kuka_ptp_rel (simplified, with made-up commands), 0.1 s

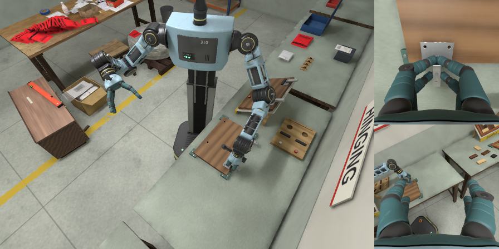R joints 5 41 23 127 -96 83 -98, 467 -258 415, 58 63 -51, 62 -75 -22, 112, tips 19 -66 131, 19 66 131, -19 66 131, -19 -66 131. L joints 27 33 -35 77 42 -86 -6, 489 278 47, -1 -2 -100, -90 44 0, 0, tips 18 7 129, 19 -6 129, -19 -13 130, -19 14 130. Torso joints 846. Base. Camera 983 154 1067, -56 -15 -81, -21 98 -3

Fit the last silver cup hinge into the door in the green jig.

L: PTP_REL {A1 0.02, A2 -0.11, A3 -0.04, A4 -0.28, A5 -0.06, A6 0.18, A7 -0.10}
